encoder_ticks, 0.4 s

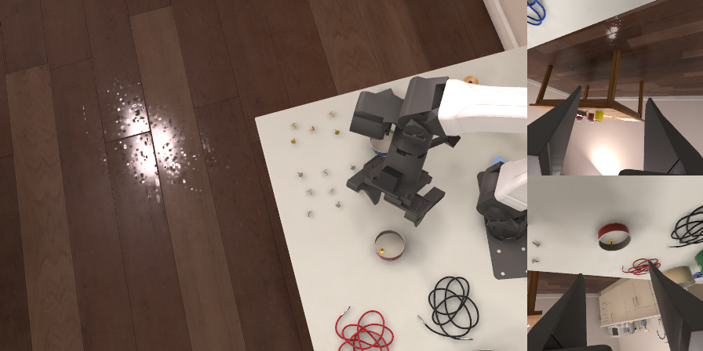R joints -21 -28 135 64 57 -70, 240 -306 885, 32 46 -83, -79 61 4, 75. L joints -19 -26 128 47 62 -38, 317 328 931, 59 -30 -75, 46 89 1, 75. Camera 300 287 2205, 11 -45 -88, -99 4 -14
1813,1730,3583,2776,2696,1254,75,1834,1756,3499,2577,2752,1613,75

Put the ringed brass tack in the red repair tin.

1792,1666,3594,2798,2723,1254,75,1834,1756,3499,2577,2752,1613,75
